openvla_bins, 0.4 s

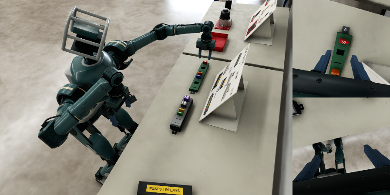R -107 72 1056, 8 72 69, -42 65 -63, 110. L 378 -262 1568, 8 73 68, 91 23 -35, 50. Base. Camera 1012, -8 -72 -69

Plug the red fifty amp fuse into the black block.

128 128 128 128 128 128 255 138 145 165 128 128 128 116 128 128 128
